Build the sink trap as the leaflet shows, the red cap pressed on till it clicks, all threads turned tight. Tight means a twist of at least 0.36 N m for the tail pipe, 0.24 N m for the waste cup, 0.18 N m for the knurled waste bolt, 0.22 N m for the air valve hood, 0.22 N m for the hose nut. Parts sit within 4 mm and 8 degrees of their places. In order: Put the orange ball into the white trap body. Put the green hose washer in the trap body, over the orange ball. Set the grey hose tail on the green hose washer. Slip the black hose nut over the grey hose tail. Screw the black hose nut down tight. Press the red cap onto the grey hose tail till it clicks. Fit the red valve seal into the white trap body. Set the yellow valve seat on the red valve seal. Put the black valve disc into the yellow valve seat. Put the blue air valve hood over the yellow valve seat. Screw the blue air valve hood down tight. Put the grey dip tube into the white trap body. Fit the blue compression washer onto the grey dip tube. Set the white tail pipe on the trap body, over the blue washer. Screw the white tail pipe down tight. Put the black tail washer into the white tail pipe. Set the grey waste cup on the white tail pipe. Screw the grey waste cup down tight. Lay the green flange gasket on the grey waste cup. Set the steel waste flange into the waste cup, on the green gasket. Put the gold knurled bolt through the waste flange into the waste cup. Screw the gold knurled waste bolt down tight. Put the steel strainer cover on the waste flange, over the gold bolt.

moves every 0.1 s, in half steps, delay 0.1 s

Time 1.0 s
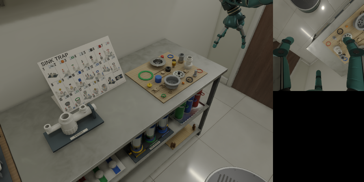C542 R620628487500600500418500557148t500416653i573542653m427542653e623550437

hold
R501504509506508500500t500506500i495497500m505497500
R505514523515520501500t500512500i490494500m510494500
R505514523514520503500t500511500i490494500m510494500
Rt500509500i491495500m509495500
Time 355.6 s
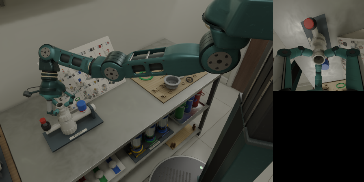C542 R412652391500600500514500599037t500473637i522513635m476514637e478599392

R502514501501586498500
R503514499501602498500m502499499
R503514499498616499500i502501503
R503514497498622499500m503498499
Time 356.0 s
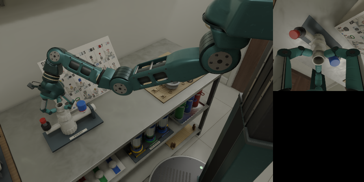C542 R412653391500600501571499571037t500473637i522512634m476514637e484614389

R503510497498616499500i502501504
R501500496498574499500i503502504
R501490496499520502500
R501490498500458500500i503502504
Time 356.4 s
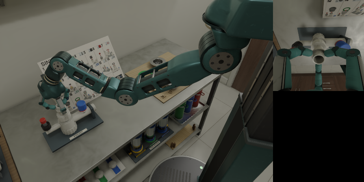C542 R412652391501600499599499514036t500473637i523513636m477513636e488622383

R501494503500410500500i501500501m501500500
R499498502500386500500i499499499m499500501
R499500502499382502500i498499498
R498498499497390501500m499501500
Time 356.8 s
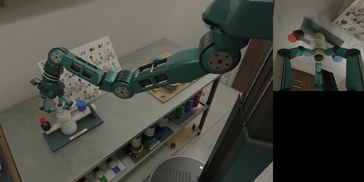C542 R413651391501600501570499571037t500473637i524514638m478513637e486617388

R497498501497402501500
R498504499499424502500
R500518500500460500500
R500522500500504500500
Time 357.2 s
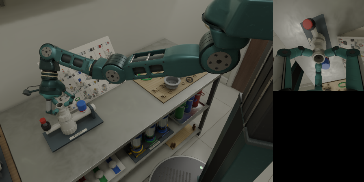C542 R412652391500600500514500599037t500473637i523513637m477513636e479601392

R502516501500548500500
R503516499501574498500
R503516499499590497500
R503514499499608497500m499500502
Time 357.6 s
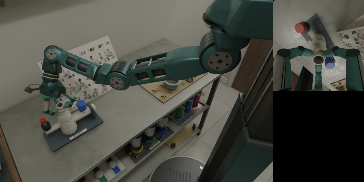C542 R412653391500600501547499588035t500473637i522513635m478513635e482609391

R503514499498620499500
R503514497500622500500t500501500i502501503m499501503
R501508496500596500500
R499496496500550500500
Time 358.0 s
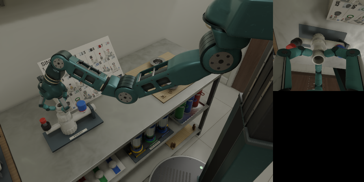C542 R413653391501600500597499525035t500473637i522513635m478512635e488621385

R499490497500490500500t500502499i502501503m498501503
R500492500499430502500i502501502m498501502
R501496503499394502500t500500499i500500499m500500499
R501498503499382502500t500499500
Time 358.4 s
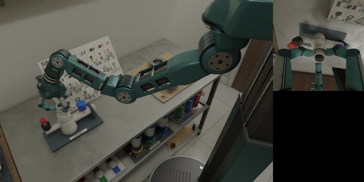C542 R413652390501600500589499545037t500475636i524514638m477514638e487621385

R499498502498386499500
R497500501498396499500
R496500499499410502500
R499510497499442502500
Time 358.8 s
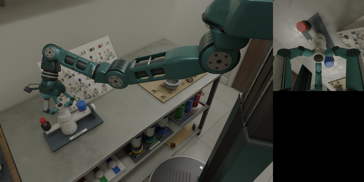C542 R412651391501600500529500596037t500474636i523513637m477513637e481607391

R501522498500482500500
R502520501500528500500
R500514500500562500500i499499500
R500514500500582500500t500501500
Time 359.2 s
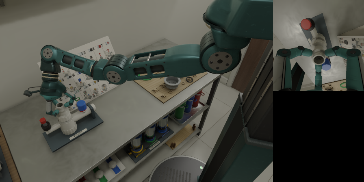C542 R413653391500600500526500596037t500473637i524514637m478513634e479602391

R500514500501600498500m499501503
R501512498500614500500
R501512498500622500500m498501504
R501512498499616502500t500502499i498499499
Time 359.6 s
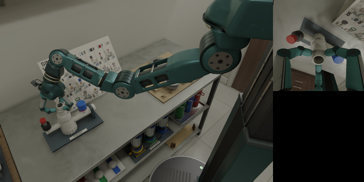C542 R413653391501600500585499553037t500472637i524514637m478513634e486618388

R499512497499574502500m498501504
Rt500503499m497502505
hold
hold
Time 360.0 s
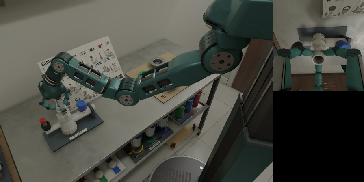C542 R413653391500600499599500513037t500473637i524514637m478512635e489623383

R499500497502504501500t500504499i497498499
R499490497504496501500m496502506
R501490498502454501500t500504498
R503494499500410500500t500502498i499499499m497502502
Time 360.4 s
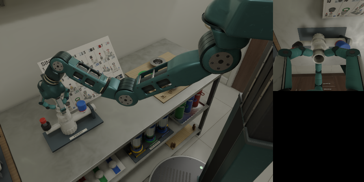C542 R412652391500600500598499518035t500475637i522513636m476514639e488623383

R501498503499386502500t500498500m501499498
R499498502499382502500t500499500i498499499m495503501
R497500501499388502500t500502499i495497498m500500499
R496500499499398502500t500499500i501501500m502499497
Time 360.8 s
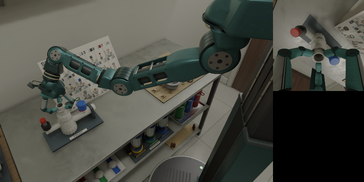C542 R413652391500600501554499584037t500475636i521512636m473515640e484615389

R499506497500426500500t500498501
R501518498500466500500i504502501
R502522501500512500500i502501501
R499516502500556500500
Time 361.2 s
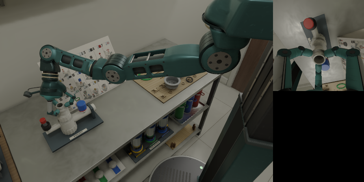C542 R413653391499600500515500599036t500474636i522513635m477514635e479601392

R498514499498582499500m501500502
R498514499498598499500
R501514498500612500500
R501514498500620500500i502501503m500500503
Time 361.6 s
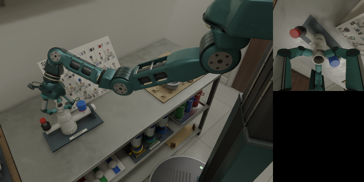C542 R412653391500600500569500573035t500473637i522512635m478513635e484614389

R501514498500620500500
R499504497500584500500i502501503
R498492499i503502503m498501503
R500492500499470502500m498501503
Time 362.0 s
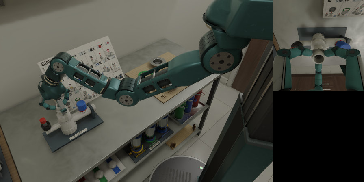C542 R413653391501600500599499513035t500473637i522513637m478512636e489623383

R499494502499416502500i501501501m499501501
R501498503500388500500i499499499m500500499
R499498502500382500500
R497498501499388502500
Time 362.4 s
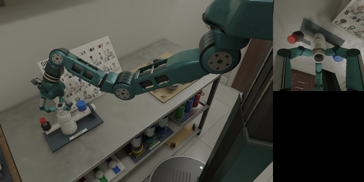C542 R413652391501600501573499568037t500473637i524514638m477513638e486618387

R497498501497398501500m500500499
R498504499497420501500
R501516498499456502500
R503522499500500500500
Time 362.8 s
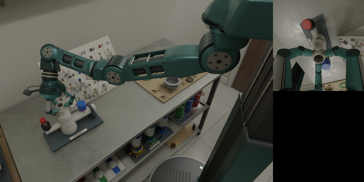C542 R412652391499600500516500599037t500473637i523513637m477513636e479603392

R500516500501544498500
R500514500501574498500i499499499
R500514500500594500500t500501500m499501503
R500514500500608500500
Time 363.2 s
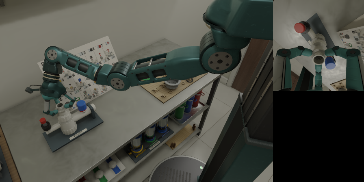C542 R412653391500600500548500588037t500473637i524514637m478513634e482609391

R501514498500618500500t500502500m498501504
R501514498500622500500i498499499
R501506498500596500500m498501504
R501494498500550500500t500503499m497502505
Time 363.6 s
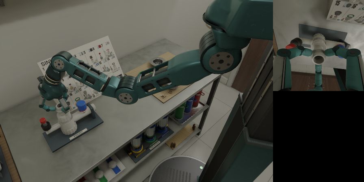C542 R413653391500600500597500524037t500472637i524514637m478512635e488622385

R499490497502490501500
R500492500501430503500i497498498
R501496503499394502500i499499500m500500499
R499498502499382502500t500499500m501499497
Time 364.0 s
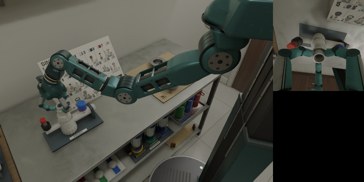C542 R413652391500600500590499545036t500475636i522513636m476514639e488621385

R497498501499386502500i501501501
R498500499500396500500
R498500499500408500500
R500510500497444501500
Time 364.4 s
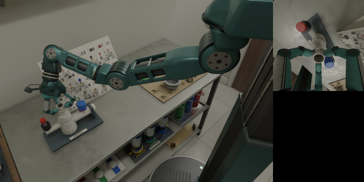C542 R412652391500600501530499596036t500474636i522513637m477513636e482609391

R500520500497486501500
R500520500500532500500
R500516500501568498500m500500501
R501516498501588498500m500500502
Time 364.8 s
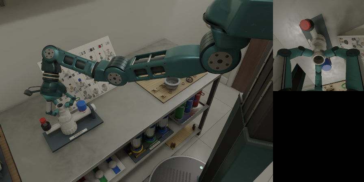C542 R412653391499600500529500596035t500474636i522513635m477513635e480604392

R501514498501604498500
R503514499500618500500i502501502
R501514498500622500500m500500503
R501510498498608499500i502501503
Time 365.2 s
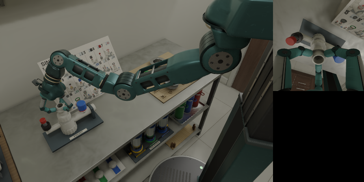C542 R413653391500600501587500549035t500474636i522512635m478513635e487619387

R499498497499564502500i502501503m499501503
R499490497499510502500i503501503m498501503
R500492500500448500500
R501496503500402500500i501500500m499500500
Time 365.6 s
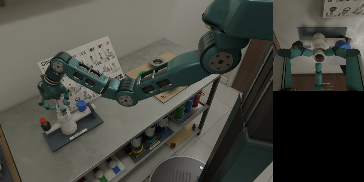C542 R412652390500600500598500520037t500474636i524514638m477513638e489623383

R501498503499384502500i499499499m500500499
R497498501499384502500
R496498501499390502500i499499499m500500499
R498500499499402502500
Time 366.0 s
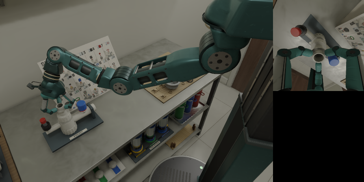C542 R413652391500600501551499586037t500474636i523513637m477513637e484614389

R501500498497432501500
R501498498498470499500
hold
hold
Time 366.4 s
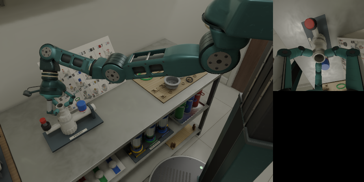C542 R412652390500600499513501599036t500474636i523513637m477513637e479601392

hold
hold
R499514502502500501500
R499524502502506501500
R500520500501534498500
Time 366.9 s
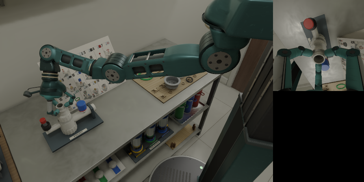C542 R412653391500600500513500599036t500474636i523513637m477513636e479601392

R500516500501566498500
R500514500501588498500t500499502
R500514500501604498500
R500514500500616500500m499500502
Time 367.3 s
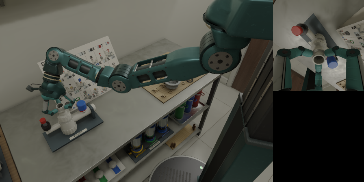C542 R412653391500600500559499581036t500474635i523513637m478513635e483612390

R501514498500622500500m499501503
R501510498500608500500t500499503i499500499
R501500498501562498500t500499503
R501492498503508499500m498501503
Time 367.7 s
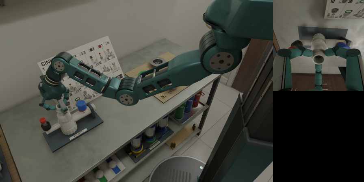C542 R412653391500600500599500516036t500474636i524514637m478512636e489623384

R500492500503446499500m498501502
R499494502500402500500m500500499
R501496503500384500500t500500499
R499498502499384502500
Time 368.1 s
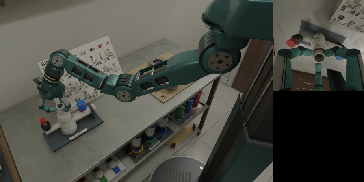C542 R413652391501600501582499558037t500473638i523513636m477513637e487620386

R498500499497392501500
R498500499498400499500t500500499
R498508499500432500500
R500520500500472500500
